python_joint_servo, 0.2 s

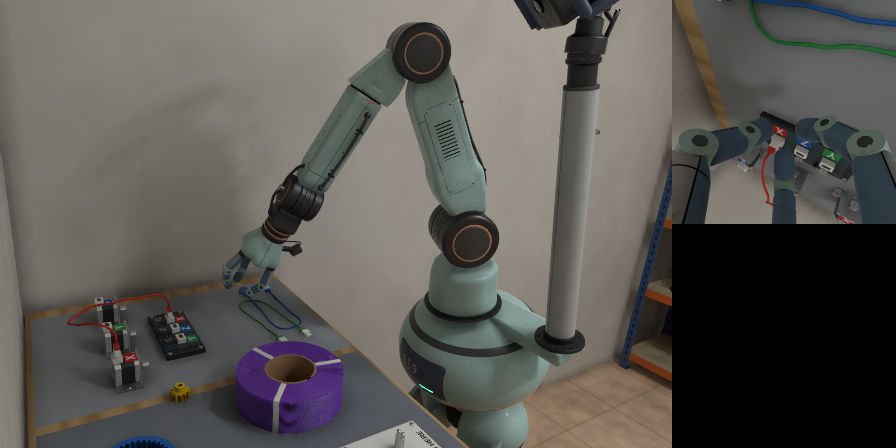R joints 25 7 135 -99 10 5, 365 -243 99, 35 -42 -83, 42 87 -27, 22, tips 0 -19 146, 17 10 147, -16 10 147. Torso joints 202. Base. Camera 717 724 552, -50 -82 -29, -86 51 6
arm.servo_j([0.430, 0.125, 2.353, -1.731, 0.182, 0.083])
arm.gripper.move(0.022)
arm.move_thumb(0.000, -0.019, 0.146)
arm.move_index(0.017, 0.010, 0.147)
arm.move_middle(-0.016, 0.010, 0.147)
torso.move(0.202)
base.move(0.000, 0.000, 0.000)

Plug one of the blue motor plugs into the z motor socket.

arm.servo_j([0.424, 0.151, 2.362, -1.715, 0.283, -0.048])
arm.move_thumb(0.000, -0.018, 0.146)
